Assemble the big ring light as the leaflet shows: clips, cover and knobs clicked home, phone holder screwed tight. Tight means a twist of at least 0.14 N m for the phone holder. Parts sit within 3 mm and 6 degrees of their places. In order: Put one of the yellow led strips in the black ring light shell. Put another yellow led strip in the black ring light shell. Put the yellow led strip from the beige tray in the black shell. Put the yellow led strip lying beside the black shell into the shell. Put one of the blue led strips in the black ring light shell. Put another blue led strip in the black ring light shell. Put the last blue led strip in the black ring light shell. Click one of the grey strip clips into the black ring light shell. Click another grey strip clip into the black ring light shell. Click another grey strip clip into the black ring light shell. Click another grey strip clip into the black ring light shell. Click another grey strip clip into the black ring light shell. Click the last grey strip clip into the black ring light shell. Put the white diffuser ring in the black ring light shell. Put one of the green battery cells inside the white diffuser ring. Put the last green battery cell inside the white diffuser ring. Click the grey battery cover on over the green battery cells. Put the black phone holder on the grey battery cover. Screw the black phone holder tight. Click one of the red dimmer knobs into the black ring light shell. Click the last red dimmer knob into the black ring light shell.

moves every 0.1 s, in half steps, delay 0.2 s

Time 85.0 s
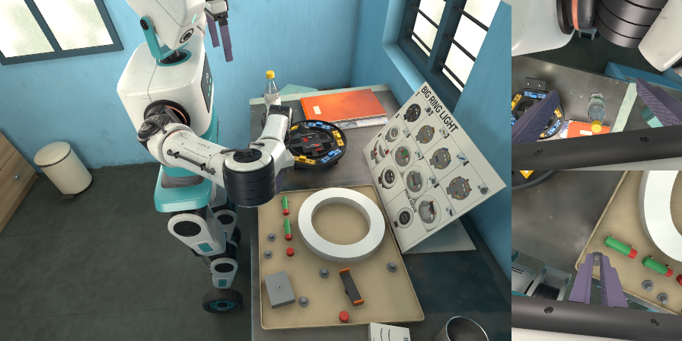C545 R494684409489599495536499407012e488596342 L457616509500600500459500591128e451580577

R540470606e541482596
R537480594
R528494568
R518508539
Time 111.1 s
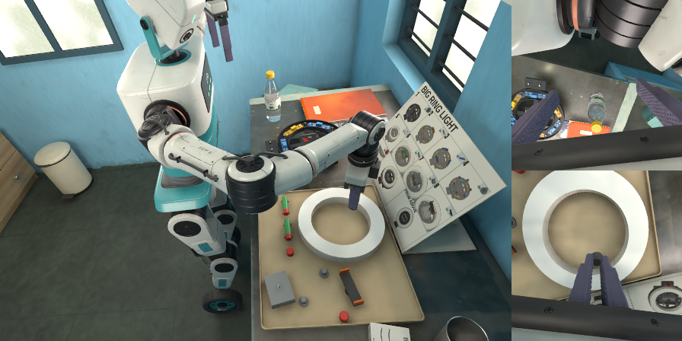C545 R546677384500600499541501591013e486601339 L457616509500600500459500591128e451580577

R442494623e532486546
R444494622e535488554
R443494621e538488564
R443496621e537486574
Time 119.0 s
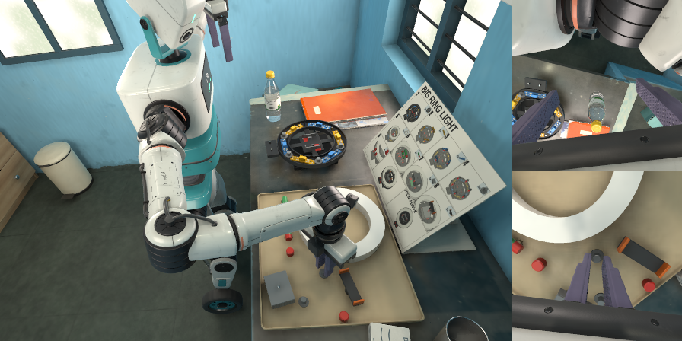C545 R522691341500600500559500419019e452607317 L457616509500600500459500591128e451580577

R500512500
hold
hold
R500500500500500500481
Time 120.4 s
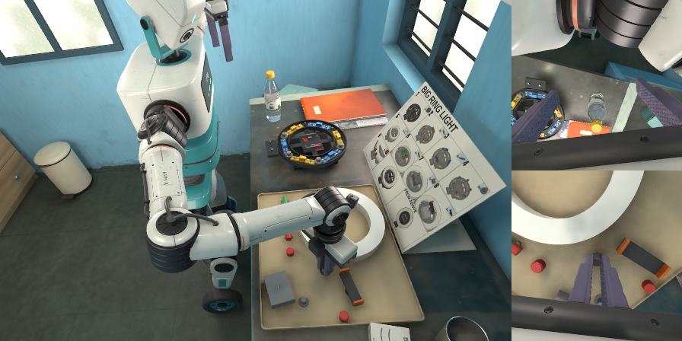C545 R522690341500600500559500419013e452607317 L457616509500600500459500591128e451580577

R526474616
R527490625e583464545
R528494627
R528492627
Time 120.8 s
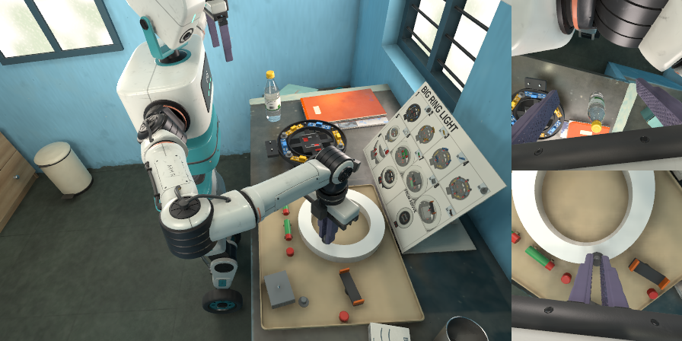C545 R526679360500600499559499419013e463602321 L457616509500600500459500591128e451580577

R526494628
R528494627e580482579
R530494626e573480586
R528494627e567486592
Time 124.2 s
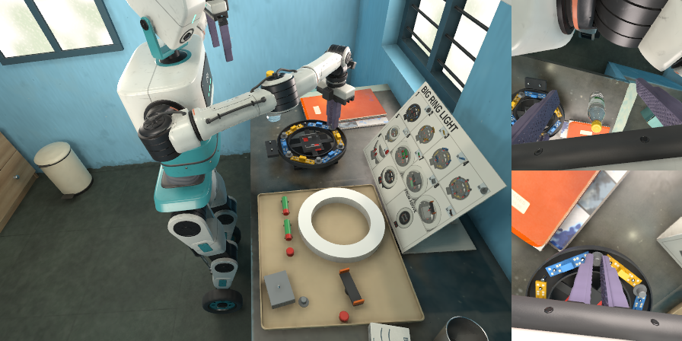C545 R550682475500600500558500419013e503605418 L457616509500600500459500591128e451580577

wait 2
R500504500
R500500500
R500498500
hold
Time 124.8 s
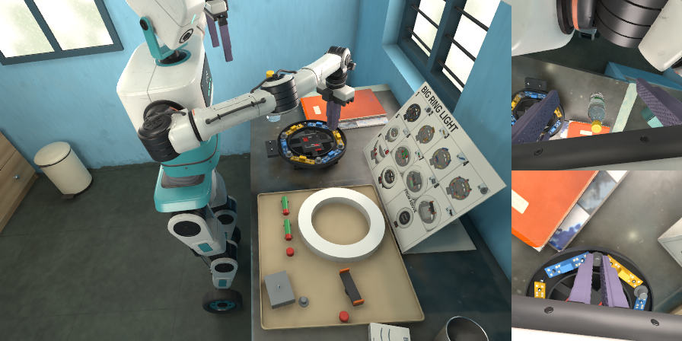C545 R550682475500600500558500419013e503606417 L457616509500600500459500591128e451580577

hold
R500498500500500500515
R500498500500500500506
hold
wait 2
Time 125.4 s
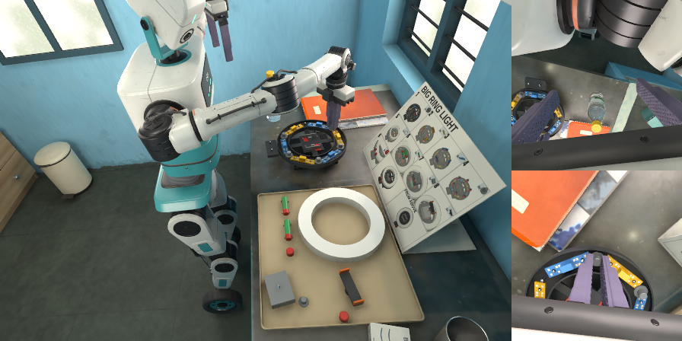C545 R550682475500600500558500419013e503606417 L457616509500600500459500591128e451580577

hold
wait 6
R498490501
R499476498
R497464492
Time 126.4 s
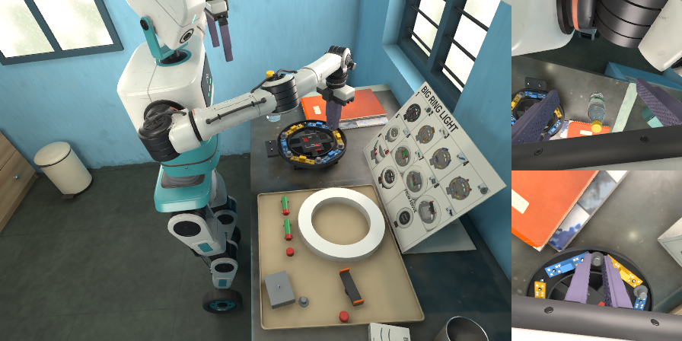C545 R550682475500600500558500419019e503606417 L457616509500600500459500591128e451580577

R495460479
R485472444500502500500
R476486410500504500500e516458386
R468500385501506502500e509464369
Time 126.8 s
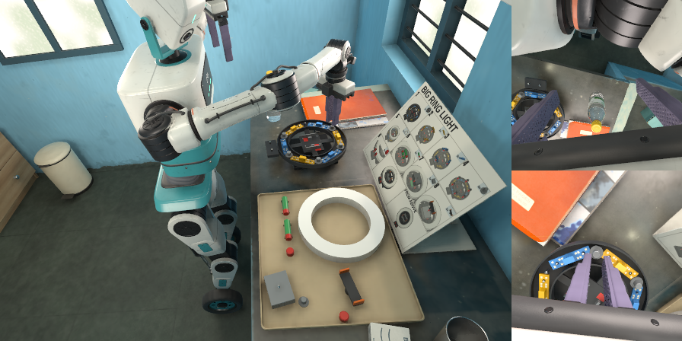C545 R549675473500600500558500419019e504601414 L457616509500600500459500591128e451580577

R463510377500506503500
R462514376500506503500
R463516374500506503500
R465516373500506503500
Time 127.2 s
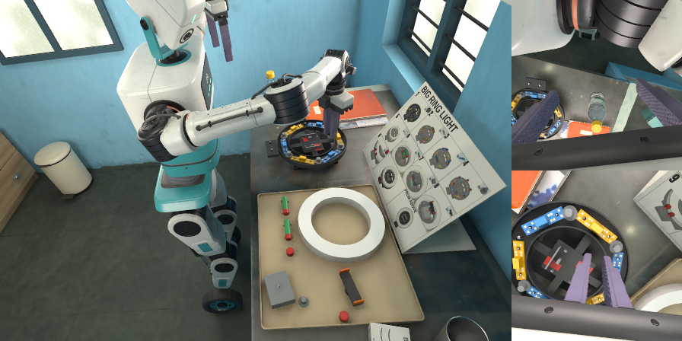C545 R543674450501600500555500417019e505593386 L457616509500600500459500591128e451580577

R463516374498506501500
R463514374498506501500e448496395
R462514373498508501500
R463516374500508503500
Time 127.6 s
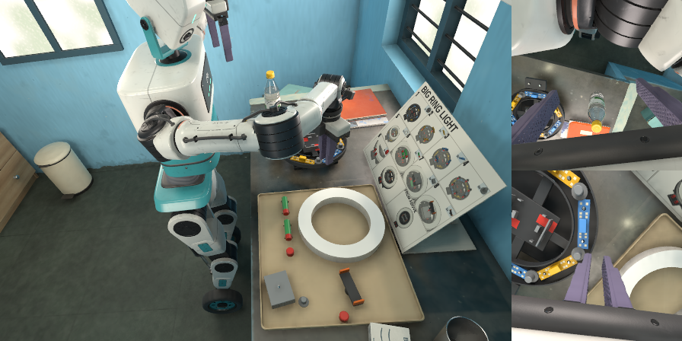C545 R535677423501600501551500414019e498593359 L457616509500600500459500591128e451580577

R463516374500506503500
R463516374498506501500
R463516374498506501500
R463514374498506501500e408526435
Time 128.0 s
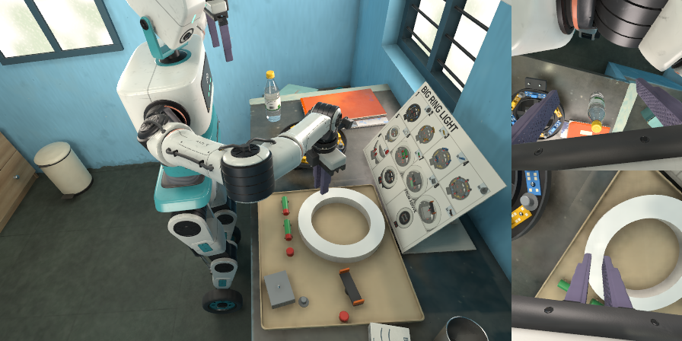C545 R527680396500600501547501412019e483595337 L457616509500600500459500591128e451580577

R463514374497506502500e408528445
R464514376498506501500e407534455
R464514376498506501500
R464514376498506501500
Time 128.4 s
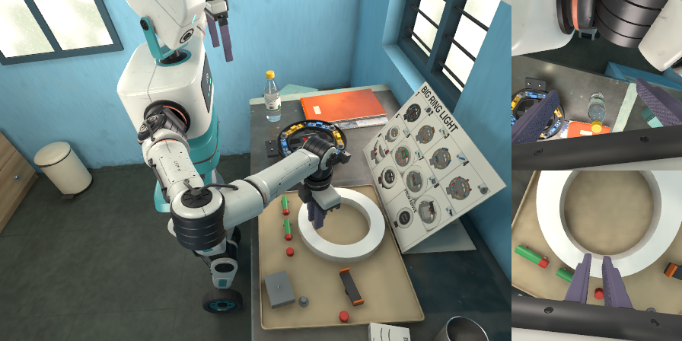C545 R519684368500600501543501410019e462602321 L457616509500600500459500591128e451580577

R464514376498506501500
R468514385497506500500
R472512400497506500500
R479508424
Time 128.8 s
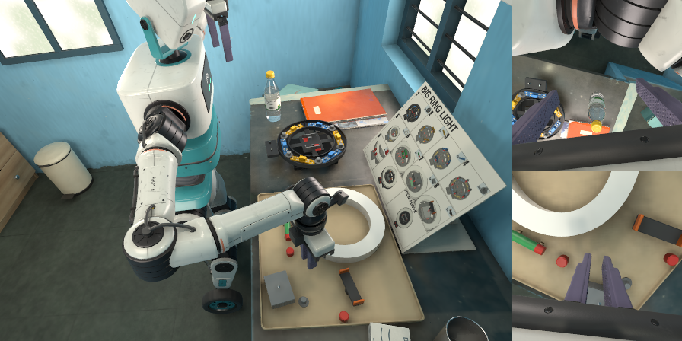C545 R511687341500600501539501408019e441611315 L457616509500600500459500591128e451580577

R486504449498502501500
R494502475
hold
hold
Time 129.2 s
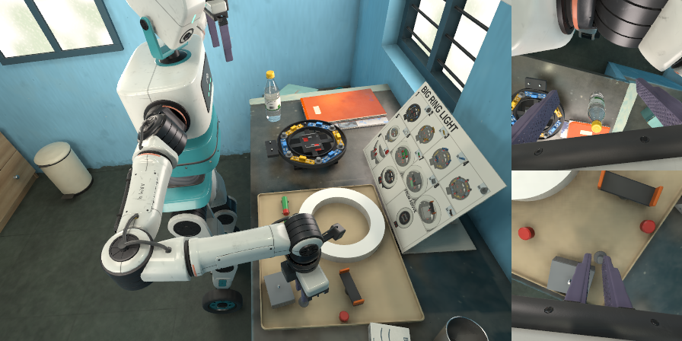C545 R506689324500600501536501407019e432615314 L457616509500600500459500591128e451580577

hold
hold
hold
R500514500
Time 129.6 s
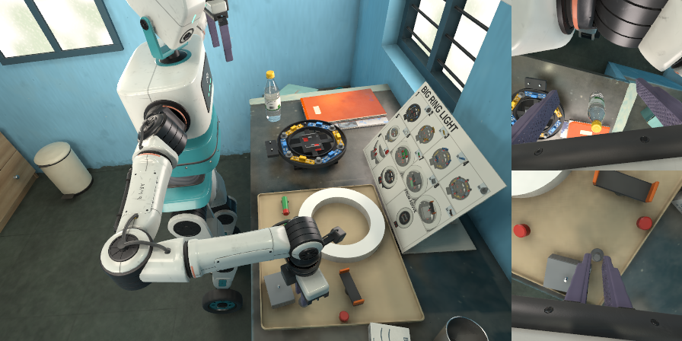C545 R506689323500600500536500407019e432615314 L457616509500600500459500591128e451580577

R500526500
R499528498
R500522500
R500512500
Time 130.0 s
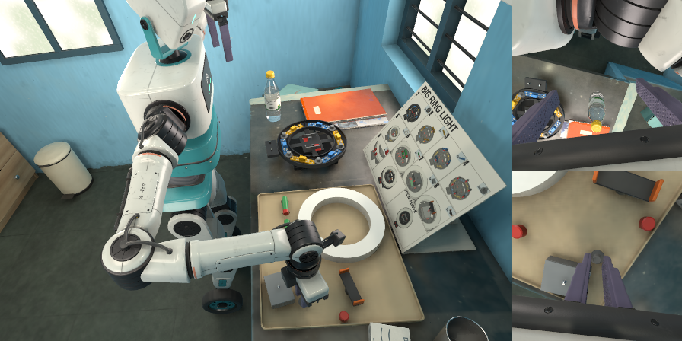C545 R506692323500600500536500407019e433615314 L457616509500600500459500591128e451580577

hold
hold
R500500500500500500481
hold
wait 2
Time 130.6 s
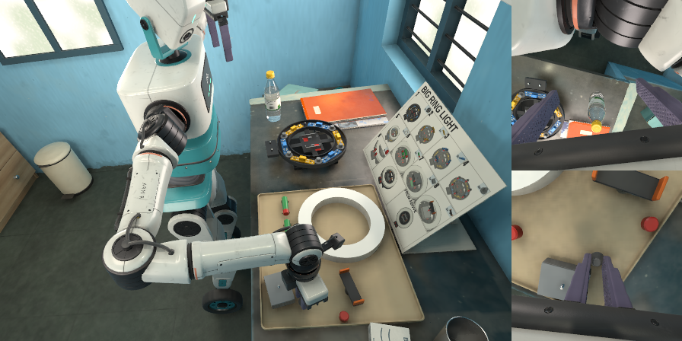C545 R506695323500600500536500407019e433615314 L457616509500600500459500591128e451580577

hold
hold
R501480504
R501460516
R506458550500490500500
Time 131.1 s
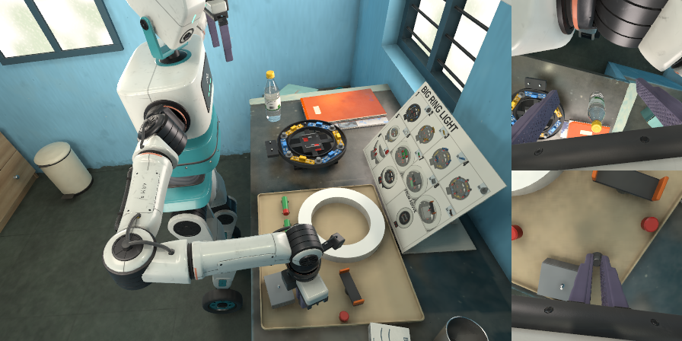C545 R506695323500600500536500407012e433615314 L457616509500600500459500591128e451580577

R511466585498480501500
R515476609498476501500
R517482622501472502500
R515486626503470500500e572466515
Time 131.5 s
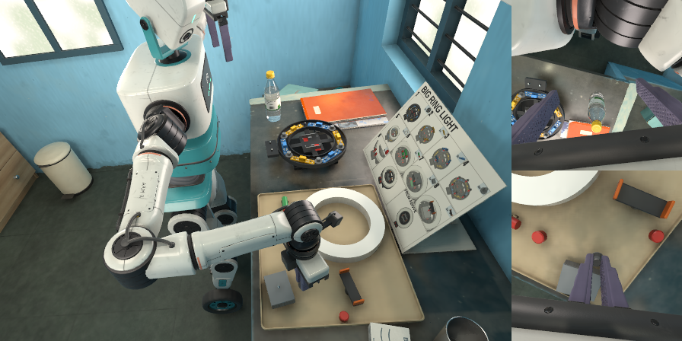C545 R508686334500600499542499409012e435613314 L457616509500600500459500591128e451580577

R515488626503472500500e580460520
R517486625502472499500e589460530
R517486625502470499500e595460541
R515486626503470500500e597462552
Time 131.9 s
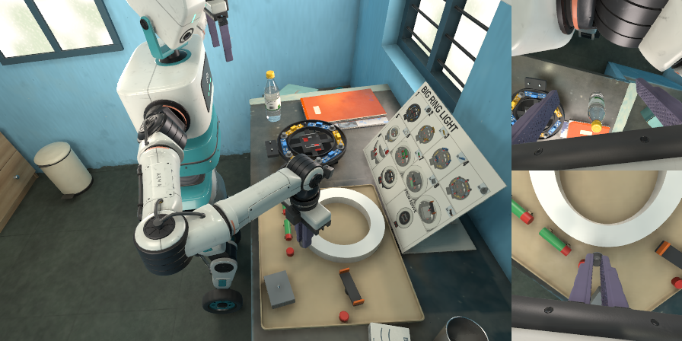C545 R511683361500600499561500421012e452606317 L457616509500600500459500591128e451580577

R518486627503472500500e597464562
R518486627503472500500e594466571
R518486627502472499500e588472580
R518486627502472499500e582478589
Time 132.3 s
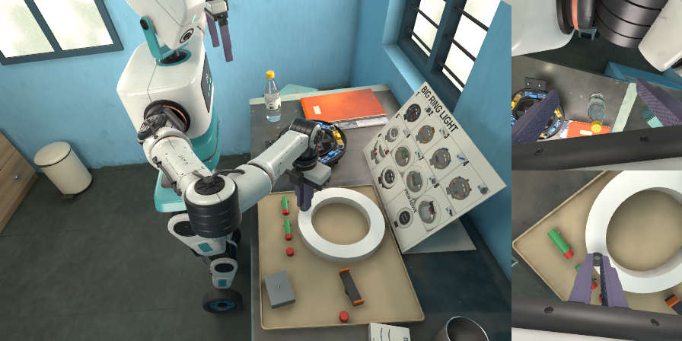C545 R514680388499600499577500436012e473597328 L457616509500600500459500591128e451580577

R517486625502470499500e574482595
R518486627503470500500e564486599
R518486627503472500500e556492605
R517486625502472499500e546496607
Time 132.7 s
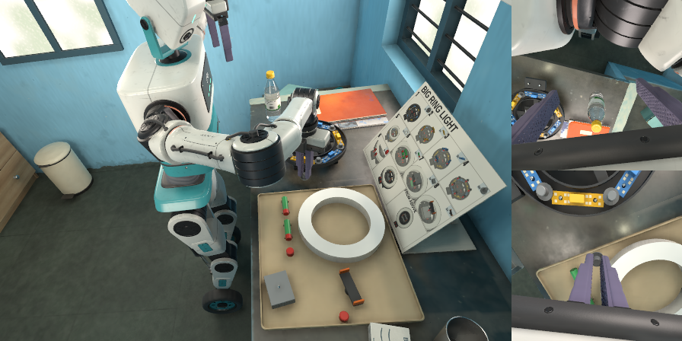C545 R518677416500600499589500455012e492592349 L457616509500600500459500591128e451580577

R517486625503470498500e537500608
R517486625503470498500e529506611
R517486625502472499500e520506615
R518488624502472499500
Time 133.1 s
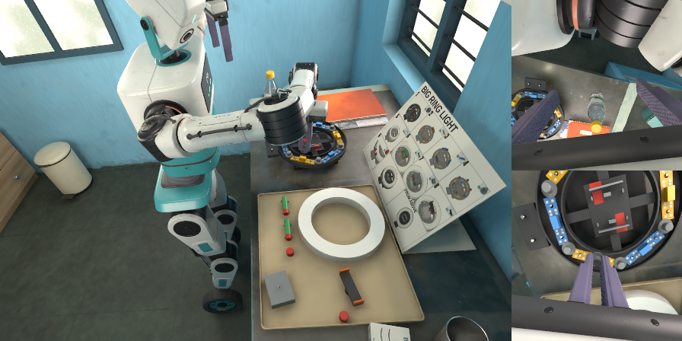C545 R521674444499600499597501475012e503591373 L457616509500600500459500591128e451580577

R518490624502472499500
R518500612502474496500
R517512593502476496500
R513524560502484499500
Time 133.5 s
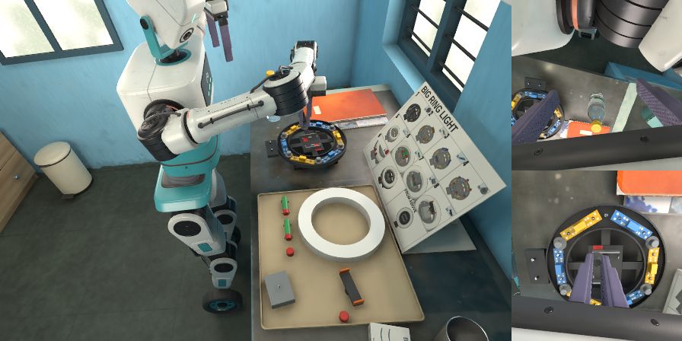C545 R524671471498600499600501497012e505593400 L457616509500600500459500591128e451580577

R508530529502492499500
R507520510
hold
R503500498
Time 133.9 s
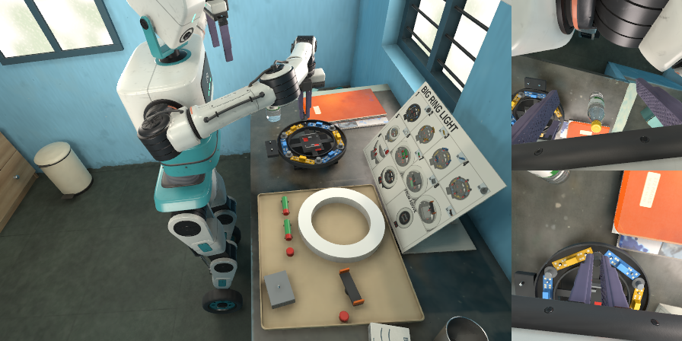C545 R526676486499600499600501510012e503599415 L457616509500600500459500591128e451580577

hold
hold
hold
R502510499
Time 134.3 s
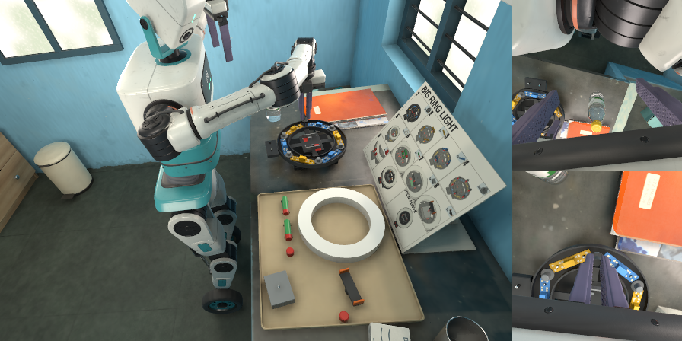C545 R526677486500600500600500510012e503600415 L457616509500600500459500591128e451580577

R502520499
R499524498
R499520498
R500518500
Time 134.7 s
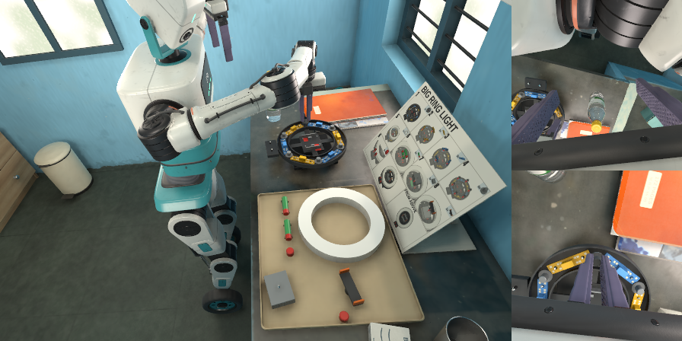C545 R526680486500600500600500510012e503601415 L457616509500600500459500591128e451580577

R500516500
R500510500499500498500
hold
hold
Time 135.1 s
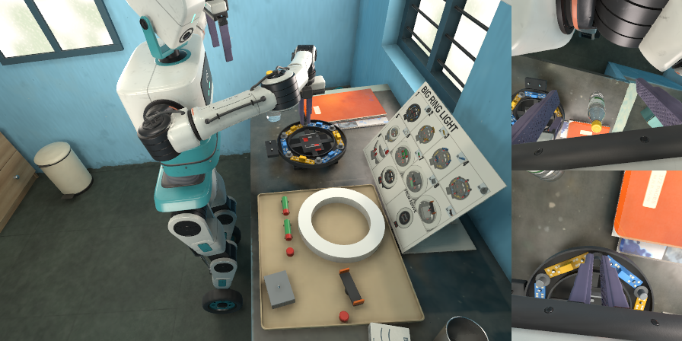C545 R526682486500600500600500510012e503603416 L457616509500600500459500591128e451580577

R502504499
R502498499
hold
hold
hold
